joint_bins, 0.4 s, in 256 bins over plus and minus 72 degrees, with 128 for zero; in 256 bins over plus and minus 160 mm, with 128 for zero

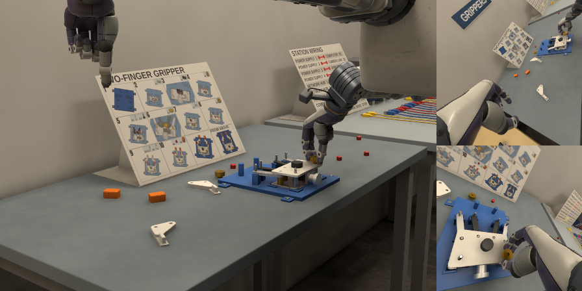R joints 39 37 -84 132 7 -109 106, 368 -122 867, 1 1 -100, 91 -41 0, 18, tips 14 30 124, 24 63 125, 6 64 125, -10 43 56, -22 42 51. L joints 82 115 -74 112 120 -68 -41, 338 502 1129, 0 -1 -100, -82 58 0, 17, tips 15 -25 124, 15 -70 126, 7 -44 74, -10 -40 66, -22 -39 59. Torso joints 758. Base. Camera -401 1024 1233, 67 -70 -24, -72 -69 -2

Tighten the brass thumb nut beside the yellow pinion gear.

155 119 103 121 158 119 175 9 128 128 128 128 128 128 128 128 128 128 128 128 128 128 128 128 128 128 128 128 128 127 46 128 128 128 128 128 128 128 128 128 128 128 128 128 128 128 129 128 128 128
